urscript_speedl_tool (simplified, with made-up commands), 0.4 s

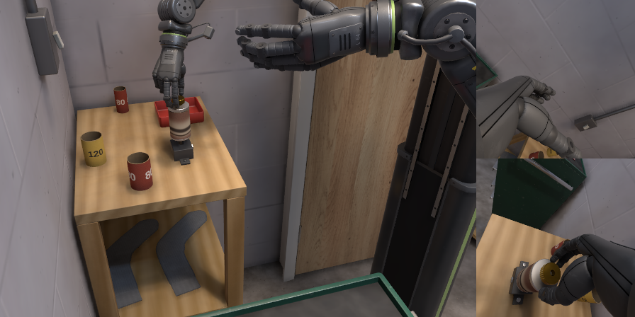R -143 454 978, 3 99 15, -21 16 -96, 41, tips 13 12 104, 20 66 106, 5 66 105, -8 34 53, -18 33 49. L 43 149 560, -67 -2 74, 72 -28 64, 81, tips 13 10 103, 18 -89 104, 3 -89 105, -11 -90 102, -24 -88 86. Base. Camera 1474, 0 54 84, 100 0 0

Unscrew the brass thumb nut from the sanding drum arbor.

right: speedl(in_tool([0.000, -0.002, 0.000, 0.01, 0.23, 1.65]), a=5)
right: rq_move(123)
right: set_thumb([0.000, 0.000, 0.000])
right: set_index([0.000, 0.000, 0.000])
right: set_middle([0.000, 0.000, 0.000])
right: set_ring([0.000, 0.000, 0.005])
right: set_little([0.000, 0.000, 0.000])
left: speedl(in_tool([0.000, 0.000, 0.000, 0.00, 0.00, 0.00]), a=5)
left: rq_move(0)
left: set_thumb([0.000, 0.000, 0.000])
left: set_index([0.000, 0.000, 0.000])
left: set_middle([0.000, 0.000, 0.000])
left: set_ring([0.000, 0.000, 0.000])
left: set_little([0.000, 0.000, 0.000])
set_base([0.000, 0.000, 0.000])
